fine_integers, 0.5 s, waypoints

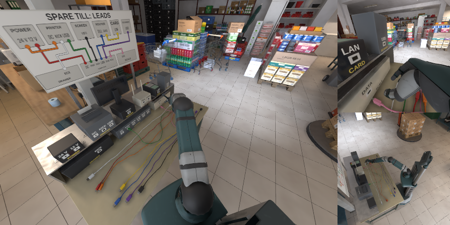R 820 -274 108, 63 28 -72, 44 -90 4, 17, tips 15 24 124, 15 69 126, 6 44 74. Base. Head -28 42. Camera 14 133 766, 66 -35 -67, -47 -88 0
82029,-27437,10803,-27232,-6586,-11014,1748,1495,2395,12446,1547,6927,12571,624,4360,7414,0,0,0,-4902,7338

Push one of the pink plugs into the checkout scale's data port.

86088,-26203,6303,-27222,-6606,-10975,1790,1514,2389,12446,1537,6943,12569,620,4356,7419,-60,0,3,-4900,7338
